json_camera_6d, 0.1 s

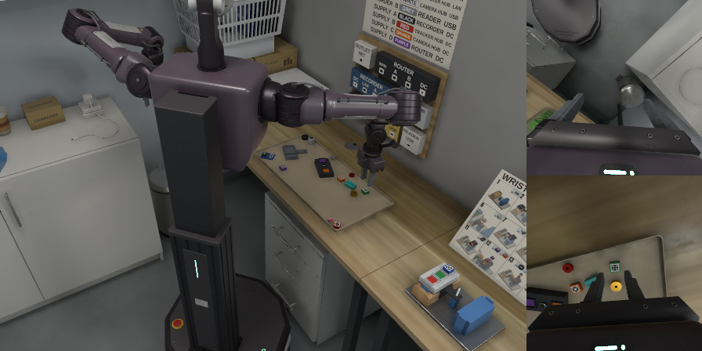R 390 16 1675, 0 79 62, 37 57 -73, 36. L -419 -284 1808, 1 79 62, -95 -20 26, 110. Base. Camera 1864, -1 -79 -62
{"right": {"position": [0.390, 0.016, 1.675], "rotation": [0.930, -0.230, 0.288, 0.369, 0.573, -0.732], "gripper": 0.036}, "left": {"position": [-0.419, -0.284, 1.808], "rotation": [-0.326, 0.583, -0.744, -0.945, -0.196, 0.261], "gripper": 0.110}, "base": [0.000, 0.000, 0.000]}

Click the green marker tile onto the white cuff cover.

{"right": {"position": [0.391, 0.020, 1.677], "rotation": [0.929, -0.230, 0.289, 0.369, 0.573, -0.732], "gripper": 0.036}, "left": {"position": [-0.419, -0.284, 1.809], "rotation": [-0.326, 0.583, -0.744, -0.945, -0.196, 0.260], "gripper": 0.110}, "base": [0.000, 0.000, 0.001]}
